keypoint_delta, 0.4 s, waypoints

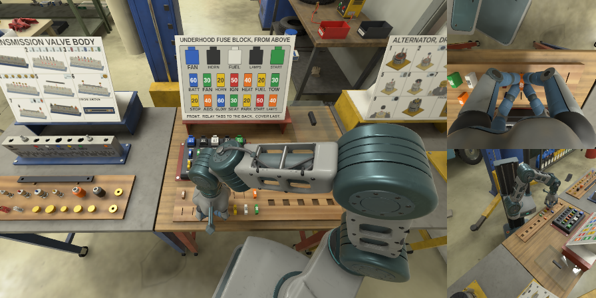R -33 628 208, 0 100 0, -72 0 70, 12, tips 0 -15 156, 16 0 156, 0 15 156, -16 0 156. Base. Head 29 54. Camera 676, 0 81 58, 100 0 0

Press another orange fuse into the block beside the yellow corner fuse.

R492449521492501508509501491t500511494i483500490m500481489r518500490 B500500501
